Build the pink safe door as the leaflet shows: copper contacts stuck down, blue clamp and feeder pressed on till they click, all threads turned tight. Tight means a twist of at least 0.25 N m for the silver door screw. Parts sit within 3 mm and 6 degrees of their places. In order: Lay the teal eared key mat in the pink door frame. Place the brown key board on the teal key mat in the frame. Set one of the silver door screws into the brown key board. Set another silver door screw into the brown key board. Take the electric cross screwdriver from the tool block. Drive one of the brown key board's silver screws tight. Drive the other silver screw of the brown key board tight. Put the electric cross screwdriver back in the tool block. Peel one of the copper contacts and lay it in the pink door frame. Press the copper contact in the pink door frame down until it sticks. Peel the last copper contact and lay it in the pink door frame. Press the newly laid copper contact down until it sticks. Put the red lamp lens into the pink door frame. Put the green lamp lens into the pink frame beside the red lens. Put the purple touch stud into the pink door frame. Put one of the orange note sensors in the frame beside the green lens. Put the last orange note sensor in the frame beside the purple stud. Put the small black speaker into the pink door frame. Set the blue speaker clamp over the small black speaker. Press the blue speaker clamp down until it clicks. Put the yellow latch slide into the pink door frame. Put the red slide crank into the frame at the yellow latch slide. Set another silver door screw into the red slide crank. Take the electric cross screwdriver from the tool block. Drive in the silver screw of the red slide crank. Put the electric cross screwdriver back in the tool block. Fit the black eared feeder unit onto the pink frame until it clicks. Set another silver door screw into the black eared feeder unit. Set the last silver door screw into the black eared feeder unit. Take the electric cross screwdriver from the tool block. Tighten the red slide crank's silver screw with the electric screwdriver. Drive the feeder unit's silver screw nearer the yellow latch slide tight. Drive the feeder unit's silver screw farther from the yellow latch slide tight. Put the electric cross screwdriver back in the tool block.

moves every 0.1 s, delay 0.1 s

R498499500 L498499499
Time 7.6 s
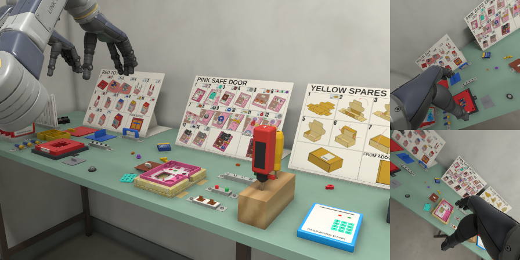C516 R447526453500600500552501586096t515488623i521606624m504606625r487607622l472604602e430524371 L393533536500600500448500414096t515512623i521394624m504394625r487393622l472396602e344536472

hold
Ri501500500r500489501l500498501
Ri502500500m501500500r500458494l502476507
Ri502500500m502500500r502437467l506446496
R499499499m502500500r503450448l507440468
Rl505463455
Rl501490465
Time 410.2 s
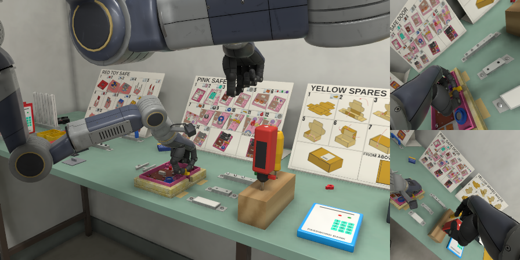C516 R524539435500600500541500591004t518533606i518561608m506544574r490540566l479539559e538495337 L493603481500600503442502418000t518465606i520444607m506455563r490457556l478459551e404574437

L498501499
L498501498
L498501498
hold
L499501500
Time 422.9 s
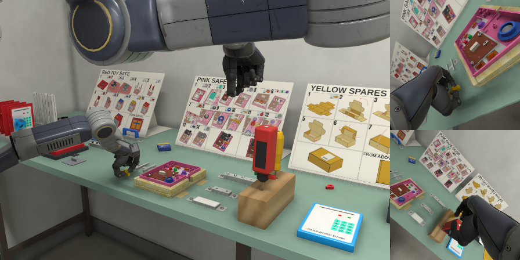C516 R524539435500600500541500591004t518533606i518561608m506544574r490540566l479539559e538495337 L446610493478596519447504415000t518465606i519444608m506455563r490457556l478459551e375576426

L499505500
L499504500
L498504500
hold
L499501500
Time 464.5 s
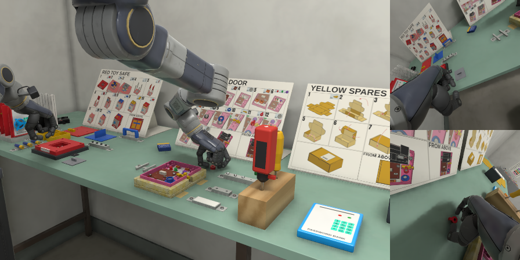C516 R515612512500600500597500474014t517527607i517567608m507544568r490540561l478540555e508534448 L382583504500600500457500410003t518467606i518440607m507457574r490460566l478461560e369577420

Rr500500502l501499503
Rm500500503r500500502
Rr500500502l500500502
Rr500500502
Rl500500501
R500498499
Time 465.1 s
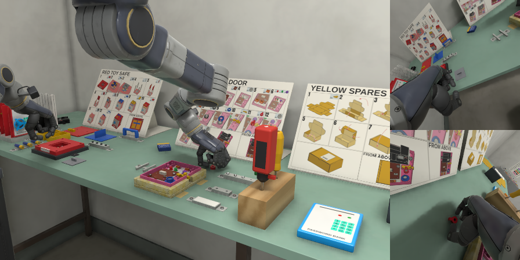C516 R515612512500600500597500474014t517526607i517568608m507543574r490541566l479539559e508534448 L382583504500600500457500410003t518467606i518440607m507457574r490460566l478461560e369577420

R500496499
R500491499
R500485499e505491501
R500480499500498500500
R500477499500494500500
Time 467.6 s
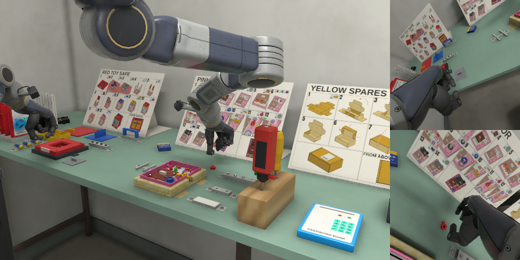C516 R518599515500600500542500591014t517526607i517568608m507543574r490541566l479539559e535518424 L382583504500600500457500410003t518467606i518440607m507457574r490460566l478461560e369577420

R501499501500481500500
R501499501500482500500
R500499500500482500500
R500498500500481500500
R501498500500481500500
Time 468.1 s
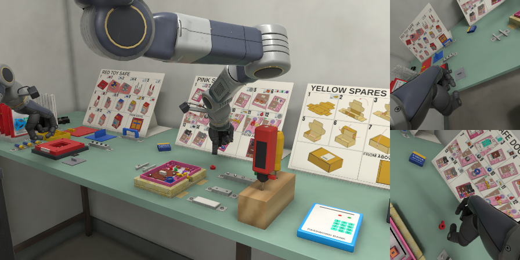C516 R518599516500600499511501599014t517526607i517568608m507543574r490541566l479539559e537512423 L382583504500600500457500410003t518467606i518440607m507457574r490460566l478461560e369577420

R501498501501481500500
R500498501501481500500
R500499501500481500500
R500499500500481500500
R500499500500481500500
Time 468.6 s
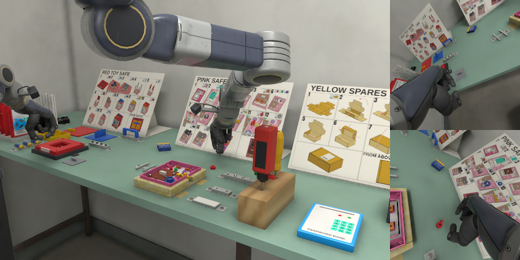C516 R519599517500600500476500597014t517526607i517568608m507543574r490541566l479539559e536519420 L382583504500600500457500410003t518467606i518440607m507457574r490460566l478461560e369577420

R500499500500481500500
R500499501500480500500e492513508
R500499501500480500500
R500498501500481500500
R500498500500481500500
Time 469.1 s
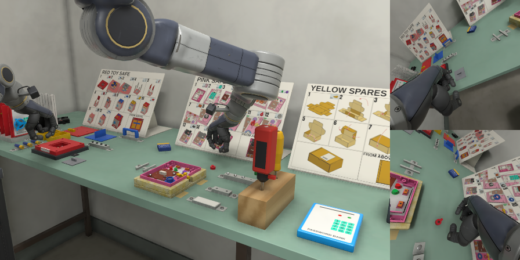C516 R520598518499600500440500580014t517526607i517568608m507543574r490541566l479539559e532526424 L382583504500600500457500410003t518467606i518440607m507457574r490460566l478461560e369577420

R500499500501481499500
R500499500501484499500
R500499500500490500500
R500499500499495500500
R499499500500498500500
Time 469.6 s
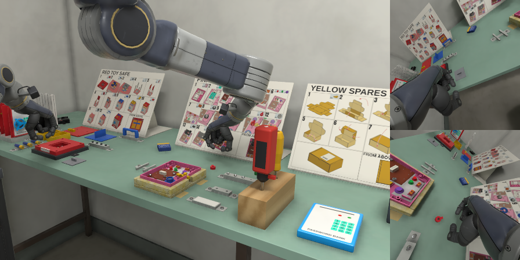C516 R520598518500600500425500566014t517526607i517568608m507543574r490541566l479539559e528527431 L382583504500600500457500410003t518467606i518440607m507457574r490460566l478461560e369577420

hold
hold
hold
hold
R493507493500497499500
R488515488499494499500e499504497
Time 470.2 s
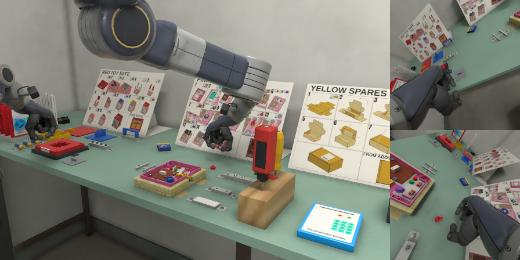C516 R518601517500600500423500563014t517526607i517568608m507543574r490541566l479539559e528528430 L382583504500600500457500410003t518467606i518440607m507457574r490460566l478461560e369577420

R487519487499494500500
R489519489500495500500
R493518493
R498513497
R499508499
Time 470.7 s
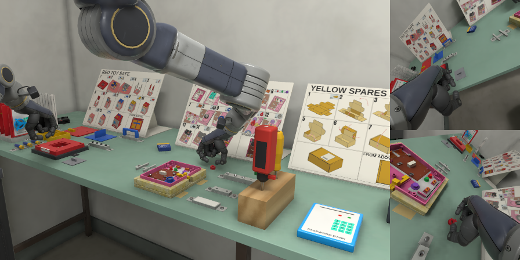C516 R515610513500600499419501559014t517526607i517568608m507543574r490541566l479539559e526533429 L382583504500600500457500410003t518467606i518440607m507457574r490460566l478461560e369577420

R499503499
R499501499
hold
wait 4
R499498499
hold
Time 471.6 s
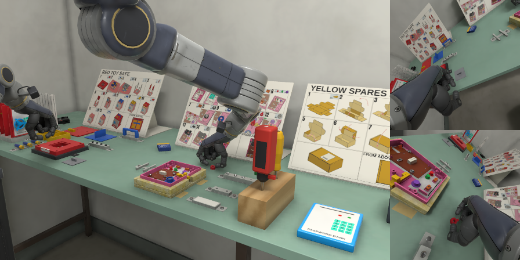C516 R515611513500600500419500559014t517526607i517568608m507543574r490541566l479539559e526533430 L382583504500600500457500410003t518467606i518440607m507457574r490460566l478461560e369577420

hold
R499499499
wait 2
R499500499
R499502499
R499503500
R499502500
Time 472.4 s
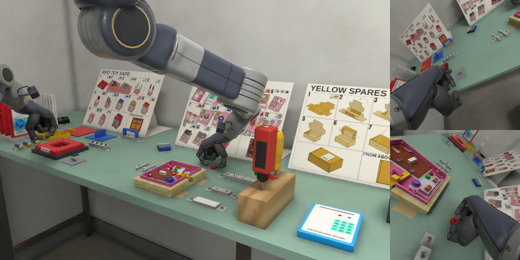C516 R515612513500600500419500559014t517526607i517568608m507543574r490541566l479539559e525534430 L382583504500600500457500410003t518467606i518440607m507457574r490460566l478461560e369577420

hold
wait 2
Rt501505500i501494500
hold
Ri500494500
Ri500494500
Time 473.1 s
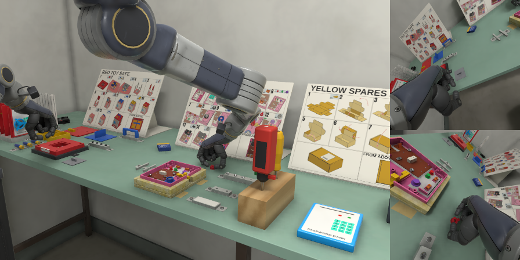C516 R514612513500600500419500559007t518530607i518562608m507543574r490541566l479539559e525534430 L382583504500600500457500410003t518467606i518440607m507457574r490460566l478461560e369577420

Rt500501500i501494500
Rt499498499i500499499
Rt500501498i501498498m500500499r500500499l500500499
Rt501505497i501496497m500500497r500500497l501500497
Ri501495497
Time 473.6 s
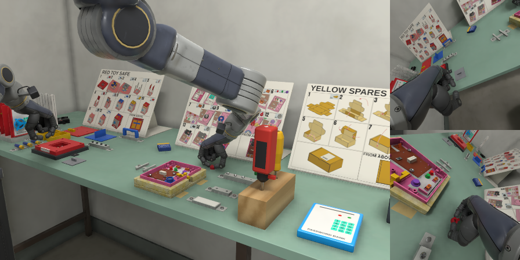C516 R514612513500600500419501559006t517530606i519559608m507544573r490541565l478539559e525534430 L382583504500600500457500410003t518467606i518440607m507457574r490460566l478461560e369577420

Rt500505498m500500497r500500497l501501497
R499500499t500503498m500500497r500500497l501501497
Rt499500499i500496498m500500497
Rm500500497r500500497l500500498
Ri500497499m500500497r500501498l500501498
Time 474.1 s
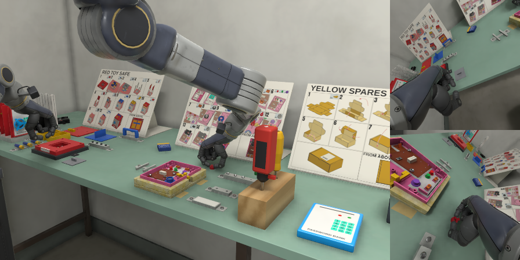C516 R514612513500600500419500559005t518531606i518559608m507544568r490541560l479540554e525534430 L382583504500600500457500410003t518467606i518440607m507457574r490460566l478461560e369577420

Rm500501498
Rl500501500
Ri501496498r500501499
Rm500500499
Rt500503498i501495498l500500499
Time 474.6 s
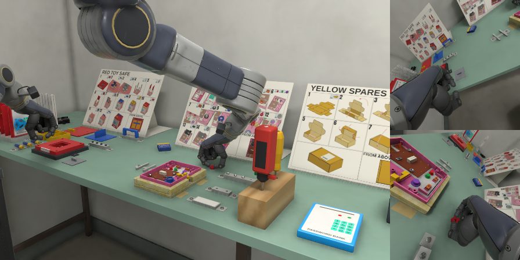C516 R514612513500600500419500559006t517531606i518559608m507544566r490542558l479541553e525534430 L382583504500600500457500410003t518467606i518440607m507457574r490460566l478461560e369577420

R499499499t500502499i500496499
R499498499
R500497499m500500501l500500501
R500496499i501496498r500500501
R499493499
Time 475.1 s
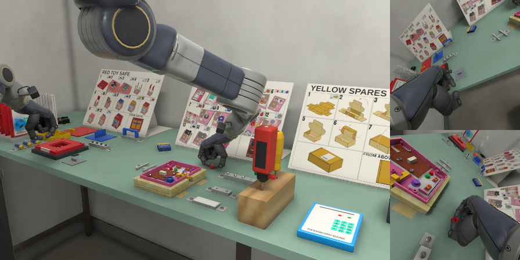C516 R515611513500600499419501559006t517531607i518559608m507544566r490542558l478541553e526534430 L382583504500600500457500410003t518467606i518440607m507457574r490460566l478461560e369577420

R499489499
R499481498
R498472497500501500500e512485492
R495467494500505500500e517481485
R490468488500510499500e519482477
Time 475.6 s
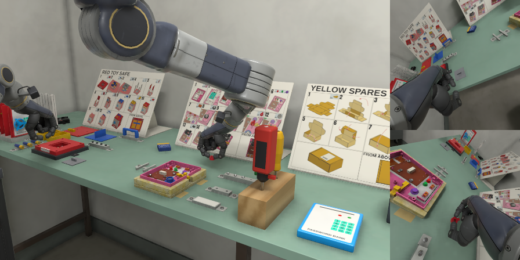C516 R513598512501600500422501563006t518531607i518559608m507544566r490542559l478541553e531528425 L382583504500600500457500410003t518467606i518440607m507457574r490460566l478461560e369577420

R485475482499514499500e518484472
R482484478499515499500t500503498i501495498e516483472
R479492475499515500500m500500499r500500499l501500499e513483476
R478497474499515500500t500504497i501494497m500500498r499501498
R477500473499514500500t500504497i501493496l500501498
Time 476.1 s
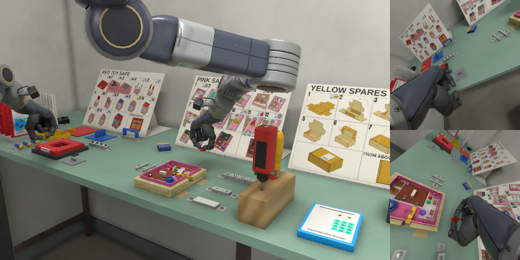C516 R504592500502600498441503581005t518532607i519559609m507544565r490542558l479541553e540518411 L382583504500600500457500409003t518467606i518440607m507457574r490460566l478461560e369577420

R477501472499514500500t500505497i501492496m500501498r500501498
R477500472499515500500
R477500471498515500500r500500499
R477503472498514500500
R479506475498514499500
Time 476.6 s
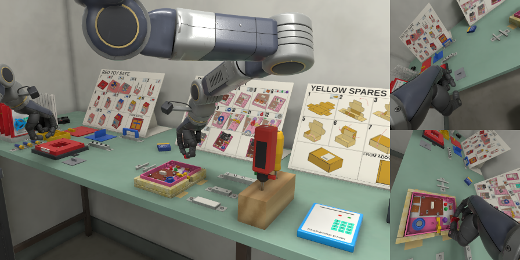C516 R492593485502600495464505593006t517532607i518559609m507545563r490543556l478542551e542511404 L382583504500600500457500410003t518467606i518440607m507457574r490460566l478461560e369577420

R485510482499511499500e498524490
R492514491500506500500e497520495
R497515497t500504497i501493497e497514499
R499513499t500502498i501495498e498509500
R500509499t500501498i501496498m500499501r500500501l501499501e498506501
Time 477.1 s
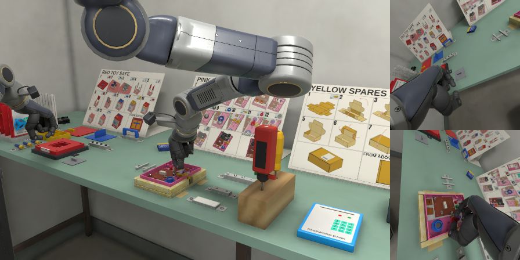C516 R488600480501600494474506596006t518532607i518559609m507545563r490543556l478542551e541520401 L382583504500600500457500409003t518467606i518440607m507457574r490460566l478461560e369577420

Rm500499502r500499502e499503501
Rl501499502
Rm500500502
R499500500
R499500500
hold
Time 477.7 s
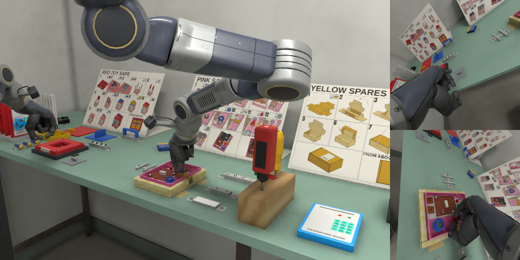C516 R488602480501600494474506596006t518531607i519559609m507544566r490542558l479541553e541521401 L382583504500600500457500410003t518467606i518440607m507457574r490460566l478461560e369577420

hold
R500502499501503499500
R500504499501505499500
R499505498500505499500
R499505499500505499500
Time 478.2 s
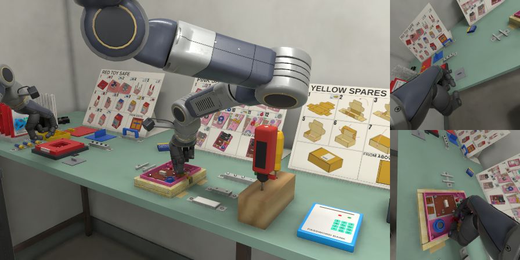C516 R488603480502600494479506598006t518531607i519559609m507545566r490542558l479541553e540525400 L382583504500600500457500410003t518467606i518440607m507457574r490460566l478461560e369577420

hold
hold
hold
R499499498500501500500
R499499497500502500500
R499500498
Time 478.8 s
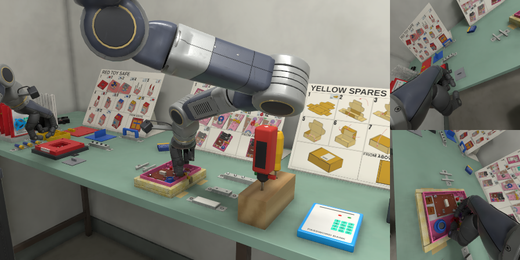C516 R488604480502600494484506598006t518531607i519559609m507545566r490542558l479541553e539528398 L382583504500600500457500410003t518467606i518440607m507457574r490460566l478461560e369577420

hold
R499501499
hold
hold
R500500500
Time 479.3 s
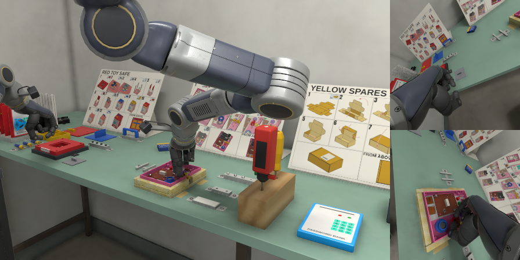C516 R488604480502600494484506598006t518531607i519559609m507545566r490542558l479541553e539528398 L382583504500600500457500410003t518467606i518440607m507457574r490460566l478461560e369577420

hold
R499500499
hold
R499500499
hold
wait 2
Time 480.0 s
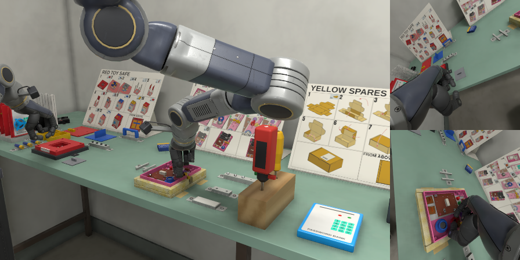C516 R488605480502600494484506598006t518531607i519559609m507545566r490542558l479541553e538529398 L382583504500600500457500410003t518467606i518440607m507457574r490460566l478461560e369577420

R499500499
R499501499
R499501500
R499501500
hold
